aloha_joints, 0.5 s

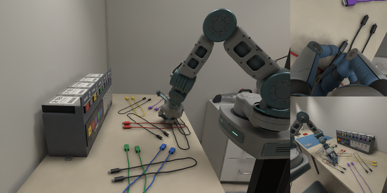R joints -72 100 41 121 35 -2 150, 365 -197 17, -2 -65 -76, -100 4 -1, 7, tips 0 -14 157, -23 0 96, 0 12 157, 16 0 126. Torso joints 580. Base. Camera 574 665 434, -9 -94 -33, -100 8 3
[-1.258, 1.746, 0.719, 2.114, 0.619, -0.038, 2.612, 0.05, 0.000, -0.014, 0.157, -0.023, 0.000, 0.096, 0.000, 0.012, 0.157, 0.016, 0.000, 0.126, 0.580, 0.000, 0.000, 0.000]

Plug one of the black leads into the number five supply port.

[-1.255, 1.749, 0.723, 2.115, 0.609, -0.040, 2.610, 0.00, 0.000, 0.008, 0.145, -0.024, 0.000, 0.099, 0.000, -0.009, 0.143, 0.020, 0.000, 0.121, 0.580, 0.000, 0.000, 0.000]
